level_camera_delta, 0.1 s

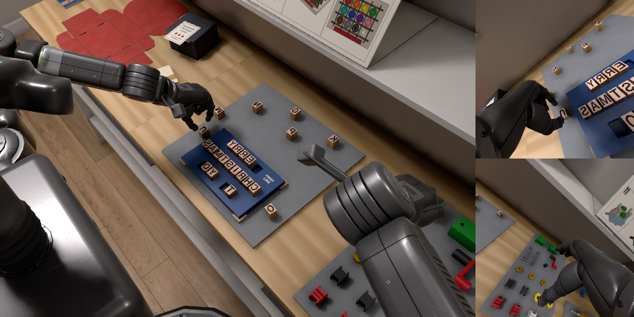R 165 580 301, 0 100 0, 78 0 63, 96, tips 15 -12 123, 21 106 124, 4 106 125, -13 107 122, -28 104 102. L -176 769 713, 0 100 1, -76 1 -65, 14, tips 15 -27 124, 15 -68 125, 6 -43 74, -10 -41 66, -21 -39 60. Base. Camera 1612, -9 79 61, 99 11 0

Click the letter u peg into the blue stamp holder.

R500500500500500500500 L500504500500500500499t500500500i500500500m500500500r500501499l499499499
